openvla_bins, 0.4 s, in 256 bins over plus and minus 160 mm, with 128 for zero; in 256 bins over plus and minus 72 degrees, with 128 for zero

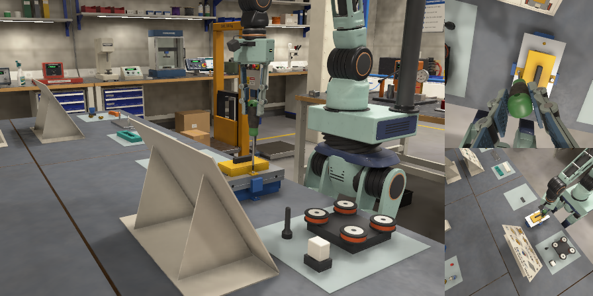R 84 -113 1101, 0 97 26, -87 -12 47, 31. Base. Camera 442, 0 -97 -26

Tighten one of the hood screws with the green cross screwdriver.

129 128 128 128 106 122 0 128 128 128
